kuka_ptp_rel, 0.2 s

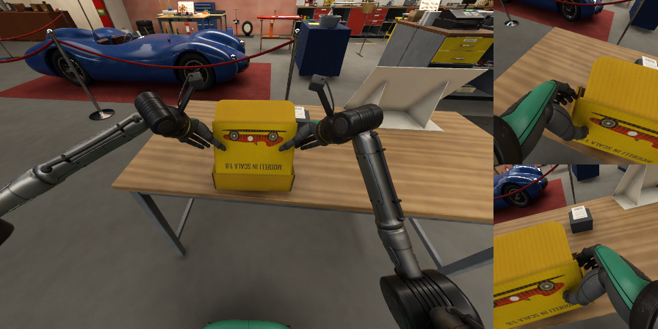R joints 36 15 -14 112 22 -89 72, 583 -108 944, 20 65 -74, 84 -50 -20, 63, tips 15 7 124, 21 85 125, 4 85 125, -13 85 122, -28 88 110. L joints 66 48 -56 110 48 -71 102, 585 107 941, 17 -62 -77, -83 -51 23, 63, tips 15 -7 124, 21 -85 125, 4 -85 125, -13 -86 121, -28 -88 110. Torso joints 218. Base. Head 2 35. Camera 155 3 1271, 71 2 -70, 3 -100 0

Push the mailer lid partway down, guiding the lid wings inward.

R: PTP_REL {A1 6.06, A2 -0.99, A3 -1.97, A4 -6.72, A5 0.94, A6 -6.33, A7 -0.98}
R: GRIP(61.6)
L: PTP_REL {A1 3.78, A2 -4.51, A3 -0.96, A4 -7.19, A5 5.11, A6 -6.19, A7 -5.10}
L: GRIP(61.1)
